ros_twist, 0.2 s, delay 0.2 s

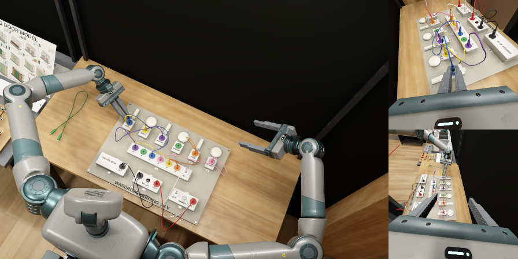R 630 -308 387, 14 80 -59, 98 -17 0, 100. L 602 227 71, -18 -68 -71, -97 26 0, 10. Base. Camera -93 -246 1751, 42 9 -90, 42 -90 11

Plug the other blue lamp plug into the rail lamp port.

right_twist: {linear: {x: 0.000, y: 0.000, z: 0.000}, angular: {x: 0.00, y: 0.00, z: 0.00}}
right_gripper: {position: 0.100}
left_twist: {linear: {x: 0.000, y: 0.003, z: -0.050}, angular: {x: 0.00, y: 0.00, z: 0.00}}
left_gripper: {position: 0.000}
cmd_vel: {linear: {x: 0.000, y: 0.000}, angular: {z: 0.00}}
